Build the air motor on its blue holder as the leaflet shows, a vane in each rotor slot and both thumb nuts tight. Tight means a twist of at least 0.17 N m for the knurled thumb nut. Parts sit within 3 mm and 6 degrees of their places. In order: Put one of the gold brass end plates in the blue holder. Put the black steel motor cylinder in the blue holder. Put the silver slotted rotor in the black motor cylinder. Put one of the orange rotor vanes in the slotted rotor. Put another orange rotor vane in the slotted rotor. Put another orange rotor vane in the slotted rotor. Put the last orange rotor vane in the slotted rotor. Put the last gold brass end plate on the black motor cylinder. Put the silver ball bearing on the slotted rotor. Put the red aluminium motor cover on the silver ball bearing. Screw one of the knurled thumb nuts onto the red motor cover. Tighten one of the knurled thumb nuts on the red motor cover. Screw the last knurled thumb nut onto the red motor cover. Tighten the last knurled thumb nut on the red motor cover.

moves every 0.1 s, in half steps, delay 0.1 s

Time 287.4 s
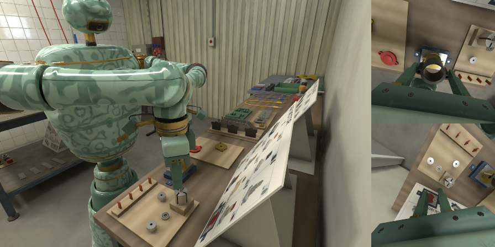C522 R488572338500600500482500598024e416512336 L487585394499600500441500419075e510529463

L498530501
L498530501
L498522501
L498514501
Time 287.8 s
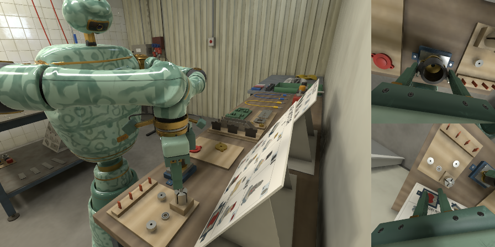C522 R488572338500600500482500598024e416512336 L487592394499600500441500419075e510533463

hold
hold
L500502503500500500500
hold
L500498500
